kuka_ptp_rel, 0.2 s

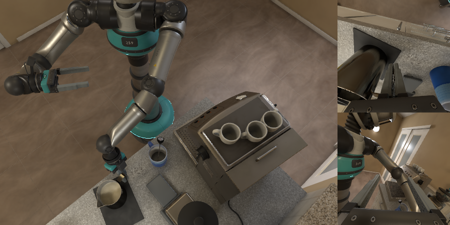R joints 36 45 -6 106 -39 89 -68, 311 -111 400, -27 96 -7, 90 28 34, 80. L joints 78 -6 -104 36 -112 68 -66, 583 12 50, 34 21 -92, -85 48 -21, 3. Torso joints 373. Camera 785 230 1165, -42 -5 -90, -8 100 -1

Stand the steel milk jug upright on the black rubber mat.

R: PTP_REL {A1 -0.26, A2 0.16, A3 0.26, A4 0.40, A5 0.14, A6 -0.13, A7 0.07}
L: PTP_REL {A1 0.90, A2 1.21, A3 -0.05, A4 2.88, A5 -0.13, A6 0.87, A7 1.38}
L: GRIP(0.3)
